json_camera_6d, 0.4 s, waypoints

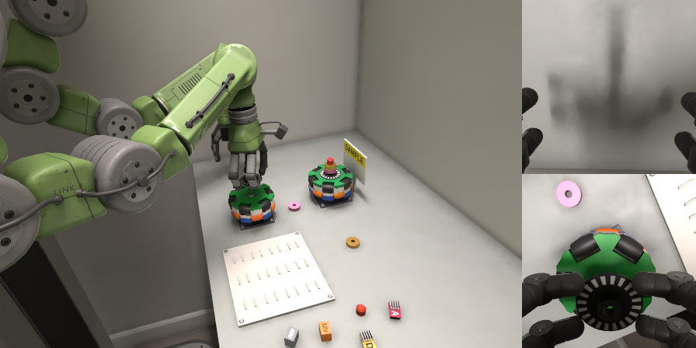R -20 16 771, 11 85 51, -23 52 -82, 32, tips 18 -24 130, 18 24 129, -18 27 130, -18 -27 130. L -65 -69 984, 10 85 51, -97 21 -16, 113, tips 18 65 147, 18 -65 147, -18 -65 147, -18 65 146. Base. Camera 513, -10 -85 -51
{"right": {"position": [-0.020, 0.016, 0.771], "rotation": [0.968, 0.024, -0.250, -0.226, 0.518, -0.825], "gripper": 0.032, "thumb": [0.018, -0.024, 0.130], "index": [0.018, 0.024, 0.129], "middle": [-0.018, 0.027, 0.130], "ring": [-0.018, -0.027, 0.130]}, "left": {"position": [-0.065, -0.069, 0.984], "rotation": [0.239, 0.475, -0.847, -0.966, 0.208, -0.156], "gripper": 0.113, "thumb": [0.018, 0.065, 0.147], "index": [0.018, -0.065, 0.147], "middle": [-0.018, -0.065, 0.147], "ring": [-0.018, 0.065, 0.146]}, "base": [0.000, 0.000, 0.000]}

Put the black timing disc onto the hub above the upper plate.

{"right": {"position": [-0.028, 0.015, 0.779], "rotation": [0.969, 0.030, -0.245, -0.225, 0.521, -0.824], "gripper": 0.017, "thumb": [0.018, -0.021, 0.129], "index": [0.018, 0.019, 0.127], "middle": [-0.018, 0.018, 0.126], "ring": [-0.018, -0.018, 0.126]}, "left": {"position": [-0.065, -0.069, 0.984], "rotation": [0.239, 0.476, -0.847, -0.966, 0.208, -0.156], "gripper": 0.114, "thumb": [0.018, 0.065, 0.147], "index": [0.018, -0.064, 0.147], "middle": [-0.018, -0.064, 0.147], "ring": [-0.018, 0.066, 0.146]}, "base": [0.000, 0.000, 0.000]}
